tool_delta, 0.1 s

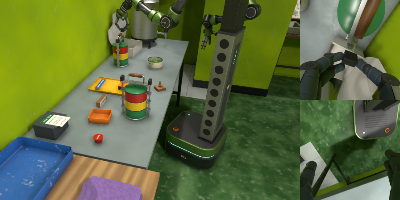R 516 654 2013, 0 100 0, -56 0 -83, 126, tips 0 -75 146, 12 74 147, -12 74 147. L -201 496 1875, -3 98 21, -99 0 -11, 20, tips 0 19 146, 12 -20 147, -12 -16 146. Base. Camera 1566, 2 52 85, 100 -3 0

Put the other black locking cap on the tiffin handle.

R500500500500500500500t500500500i500499500m500500500 L503500512501501498485t500497499i500507497m500500500 B500500500
